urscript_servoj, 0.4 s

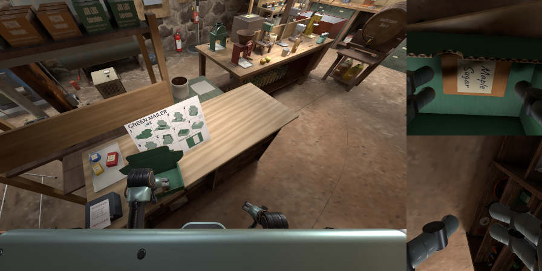R joints -43 5 116 5 -56 -49, 234 -248 814, 29 3 -96, 60 77 21, 30, tips 0 -24 146, 12 23 147, -12 23 147. L joints -22 -6 125 -9 -93 -74, 325 233 913, 15 6 -99, -34 94 0, 79, tips 0 49 145, 12 -47 146, -12 -47 147. Torso joints 865. Base. Head 0 53. Camera 124 0 1619, 60 0 -80, 0 -100 0
servoj([-0.7517, 0.0846, 2.0202, 0.0921, -0.9695, -0.8566]) # right
rq_move(194) # right
set_thumb([0.000, -0.024, 0.146]) # right
set_index([0.012, 0.023, 0.147]) # right
set_middle([-0.012, 0.023, 0.147]) # right
servoj([-0.3914, -0.1119, 2.1736, -0.1544, -1.6266, -1.2948]) # left
rq_move(95) # left
set_thumb([0.000, 0.049, 0.145]) # left
set_index([0.012, -0.047, 0.146]) # left
set_middle([-0.012, -0.047, 0.147]) # left
set_torso([0.865])
set_base([0.000, 0.000, 0.0000])
set_head([-0.0002, 0.9265])

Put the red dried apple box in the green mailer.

set_thumb([0.000, -0.025, 0.146]) # right
set_index([0.012, 0.022, 0.147]) # right
set_middle([-0.012, 0.022, 0.147]) # right
servoj([-0.3747, -0.1286, 2.2466, -0.1713, -1.7157, -1.3170]) # left
rq_move(96) # left
set_middle([-0.012, -0.048, 0.147]) # left
set_base([0.000, 0.000, -0.0004])
